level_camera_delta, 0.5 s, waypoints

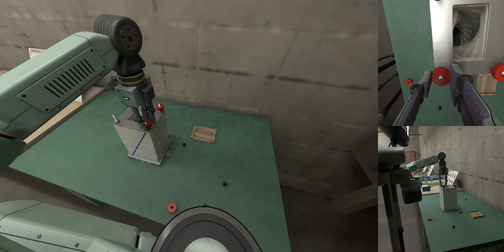R -144 315 329, 0 100 0, 33 0 94, 30. Base. Camera 571, 0 71 70, 100 0 0

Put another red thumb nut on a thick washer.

R500502500500635500470 B500500500
